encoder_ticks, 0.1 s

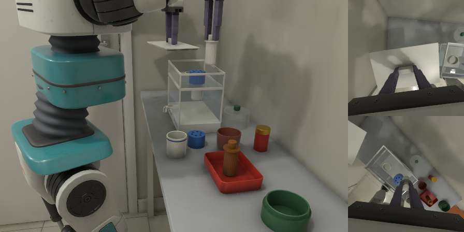R joints 106 22 -84 86 -76 103 -123, 464 -77 325, -1 -1 -100, 17 -99 0, 20. L joints 112 37 -110 73 -71 90 -160, 555 263 271, 0 0 -100, -23 -97 0, 49. Torso joints 390. Base. Camera -216 -767 420, 57 74 -37, 80 -60 2
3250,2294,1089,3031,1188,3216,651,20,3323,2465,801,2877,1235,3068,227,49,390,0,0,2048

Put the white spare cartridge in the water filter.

3258,2180,1076,2935,1184,3196,648,0,3324,2466,801,2878,1235,3069,227,39,389,0,0,2048
